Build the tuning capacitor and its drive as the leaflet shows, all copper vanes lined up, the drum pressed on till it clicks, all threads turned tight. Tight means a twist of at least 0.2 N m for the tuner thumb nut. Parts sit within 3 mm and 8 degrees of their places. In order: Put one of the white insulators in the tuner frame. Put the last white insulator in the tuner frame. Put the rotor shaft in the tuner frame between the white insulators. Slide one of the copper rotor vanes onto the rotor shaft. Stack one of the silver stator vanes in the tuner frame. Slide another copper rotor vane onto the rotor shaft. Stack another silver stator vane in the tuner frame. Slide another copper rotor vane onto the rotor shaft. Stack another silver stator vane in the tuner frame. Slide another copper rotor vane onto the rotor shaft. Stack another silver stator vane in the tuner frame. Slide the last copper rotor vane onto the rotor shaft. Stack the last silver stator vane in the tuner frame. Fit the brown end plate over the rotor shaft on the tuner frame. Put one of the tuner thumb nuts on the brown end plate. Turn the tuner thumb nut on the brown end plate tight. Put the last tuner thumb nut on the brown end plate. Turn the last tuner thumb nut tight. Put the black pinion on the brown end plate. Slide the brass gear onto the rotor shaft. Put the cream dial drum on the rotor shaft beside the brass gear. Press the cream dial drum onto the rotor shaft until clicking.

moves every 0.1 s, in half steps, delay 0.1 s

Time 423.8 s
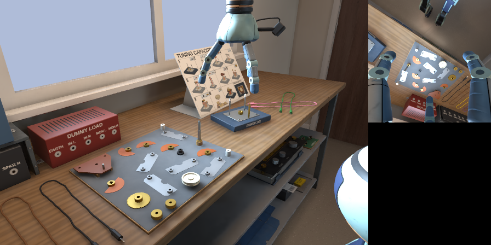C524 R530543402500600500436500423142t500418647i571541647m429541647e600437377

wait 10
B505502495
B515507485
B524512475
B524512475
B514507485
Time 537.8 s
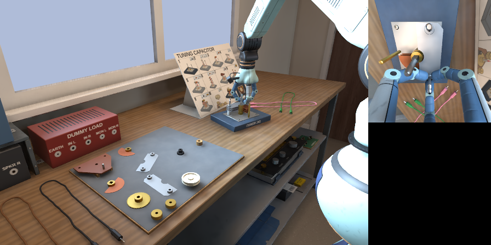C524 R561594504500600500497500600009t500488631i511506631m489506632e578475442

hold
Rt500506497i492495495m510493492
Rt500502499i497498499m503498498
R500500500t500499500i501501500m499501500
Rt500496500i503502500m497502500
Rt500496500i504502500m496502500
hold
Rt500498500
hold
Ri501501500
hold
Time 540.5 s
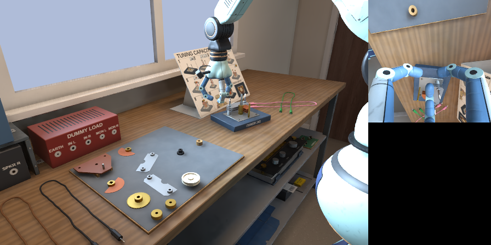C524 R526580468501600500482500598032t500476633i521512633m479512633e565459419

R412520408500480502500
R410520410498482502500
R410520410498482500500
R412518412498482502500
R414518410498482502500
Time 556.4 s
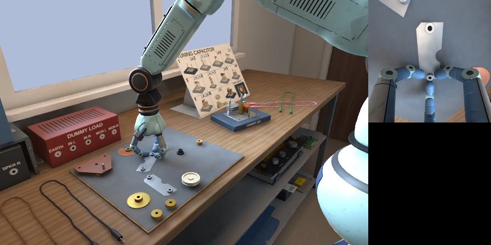C524 R471608424500600500426500568021t500481632i516509632m484509633e529485404

Rt500504501i497498501m504498500
hold
Rt500504501i497498501m505497500
Rt500504501i496498501m505497500
Ri496498501m505497500
Rt500504501i501500501m500500499
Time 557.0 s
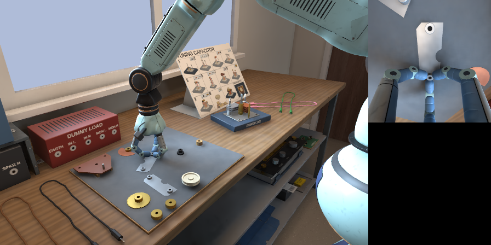C524 R471608424500600500426500568011t500487632i512507632m489506633e529485404

Rt500502498i496498497m505497496
Rt500505495i491495492m511494491
Rt500508493i486492489m515491488
Ri487492491m514492489
Rt500508495i487493491
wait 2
R500494500
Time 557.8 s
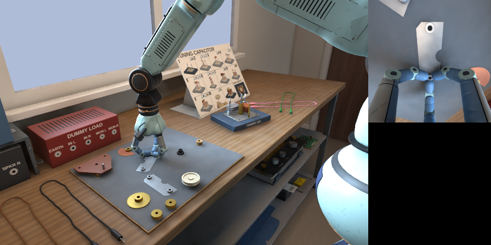C524 R471608424500600500426500568009t500488631i512507631m489506632e529485404

R504480502
R514464514500496500500
R529454529500492500500
R551454549500476498500
R571458569498456498500
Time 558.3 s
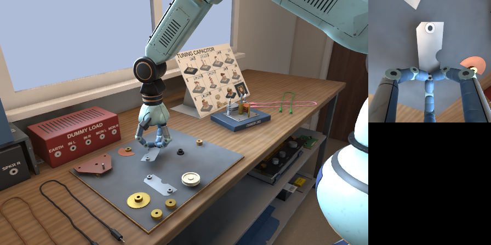C524 R476600429500600500423500564009t500488631i512506631m489505632e532480404

R580464576498436500500
R580466576500418500500
R582468576500406498500
R578470574500406498500
R578468576500402500500m515493489
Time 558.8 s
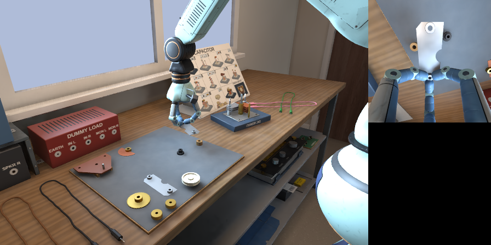C524 R498591449500600500400500497009t500488631i512506631m489505632e546469413

R578470574500404498500
R580468576500402498500
R578468576500402500500
R580470576502404500500
R580472576502406498500
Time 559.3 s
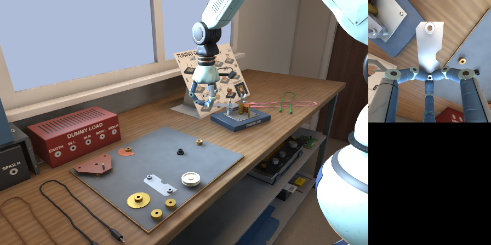C524 R519582470499600499441499419009t500488631i512506631m489505633e559464420

R582476578500416498500
R580484576500432500500
R569496567500454500500
R555506553502474498500
R533516529502490498500
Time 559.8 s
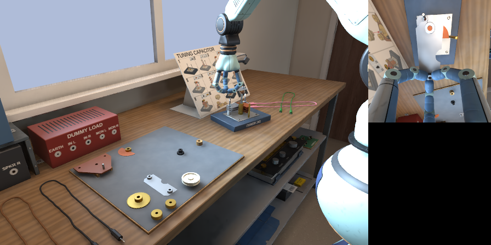C524 R540578490500600499500499400009t500488631i512506631m489505633e570464428

R514516514
R506512504
hold
R500502500
hold
Rm515494488
R500500500500498500500
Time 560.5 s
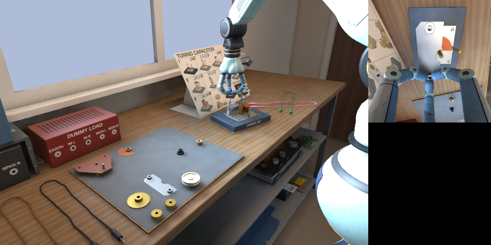C524 R543581493500600500503500400009t500488631i512506631m489505633e571466431

hold
hold
hold
R498500500498500502500
R496500500496500504500
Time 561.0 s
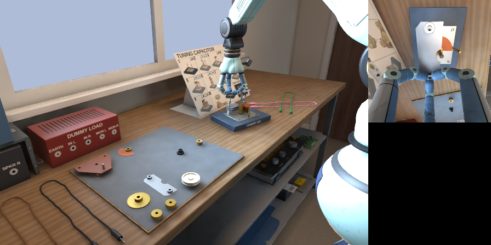C524 R543581493500600500503500400009t500488631i512506631m489506633e571466431

hold
hold
R500502500500500502500
R500506500
R500510500
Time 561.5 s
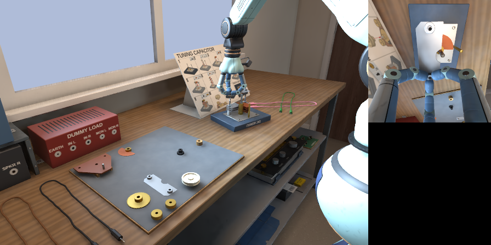C524 R543581493498600498503498400009t500488631i512506631m489506633e572467432

R500510500
R500510500
R500512500
R500512498
R500512498
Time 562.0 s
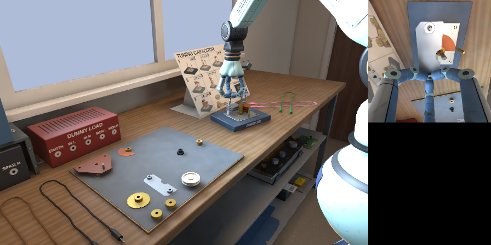C524 R542584493498600498503498400009t500488631i512506631m489506633e571468433

R500512500
R500510500
R500510500
R500510500
R500512500
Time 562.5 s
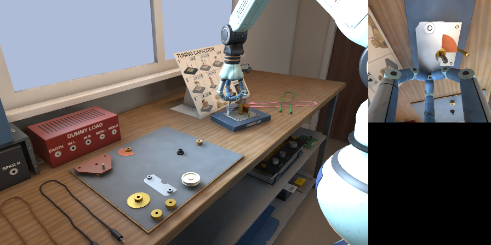C524 R542587493498600498503498400009t500488631i512506631m490506633e571469434

R500512500
R500512500i487494491m516494487
R500510500
R500510500
R500510500
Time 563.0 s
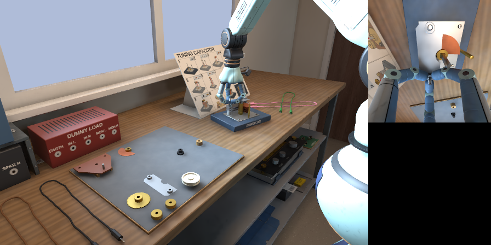C524 R542590493498600498503498400009t500488631i512506632m490506633e570471435

R500508500
R500506500
hold
R500502500
hold
